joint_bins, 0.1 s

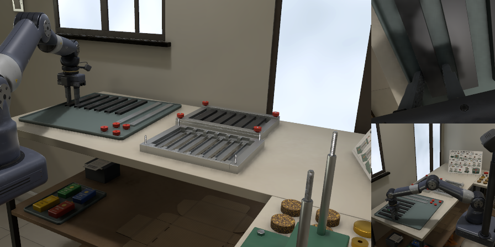R joints -26 72 31 0 78 22, 649 293 19, -1 0 -100, 8 -100 0, 31. Torso joints 511. Base. Camera -505 -889 445, 83 46 -31, 49 -87 1

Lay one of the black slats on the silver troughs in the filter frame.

128 128 128 128 128 128 0 128 128 128 128
